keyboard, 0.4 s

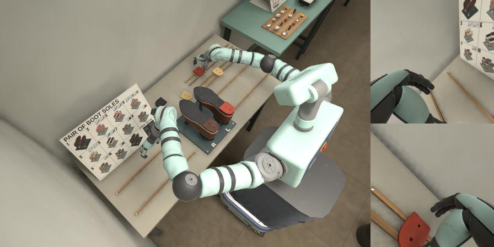R 85 1102 990, 1 100 -1, -69 1 72, 73, tips 12 -4 104, 18 82 105, 3 82 105. L -154 944 385, -2 100 2, 67 -1 74, 67, tips 13 0 105, 17 -79 105, 4 -79 106. Base. Camera 1158, 0 88 47, 100 1 0

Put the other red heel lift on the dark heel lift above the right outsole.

R> f1 w1 x1 L> x1
